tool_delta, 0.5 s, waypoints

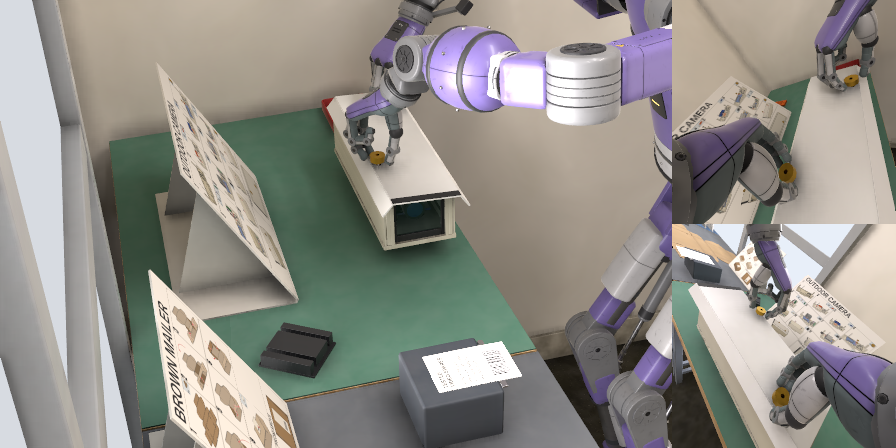R 61 832 1744, 0 100 1, -76 1 -65, 30, tips 15 24 125, 24 69 125, 7 69 125, -10 40 66. L 16 832 1538, 1 100 0, 80 -1 -60, 30, tips 15 -24 124, 24 -69 126, 6 -69 125, -10 -41 65. Base. Camera 959, -3 53 85, 100 6 0

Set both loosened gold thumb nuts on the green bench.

R500501499500501601501t500499500i500500500m500500500r500500500 L499499499501500600499t500500500i500500500m500501500r500500501 B500500500
